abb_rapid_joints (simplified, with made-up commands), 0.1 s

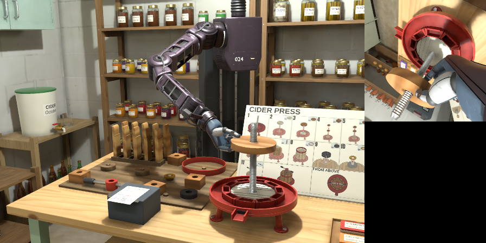R joints 54 55 -79 72 139 -11 111, 640 -276 223, 86 48 15, 13 6 -99, 4, tips 13 30 104, 13 56 105, 6 38 53, -9 36 47, -18 35 43. Torso joints 810. Base. Camera 1653 -746 526, -94 28 -22, 29 96 -2
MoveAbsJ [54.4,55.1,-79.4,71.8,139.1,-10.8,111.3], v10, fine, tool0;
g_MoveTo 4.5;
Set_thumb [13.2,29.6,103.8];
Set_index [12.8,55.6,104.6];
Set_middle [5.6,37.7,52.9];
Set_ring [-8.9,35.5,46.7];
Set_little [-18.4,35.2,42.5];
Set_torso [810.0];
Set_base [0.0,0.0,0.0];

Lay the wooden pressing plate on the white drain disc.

MoveAbsJ [46.0,48.8,-70.0,62.2,139.5,-15.0,103.1], v400, fine, tool0;
g_MoveTo 0.0;
Set_thumb [14.1,40.8,99.3];
Set_index [14.8,44.6,101.1];
Set_middle [5.6,37.2,53.5];
Set_ring [-9.1,35.7,46.4];
Set_little [-18.0,35.2,42.5];
Set_base [-0.1,0.1,0.0];
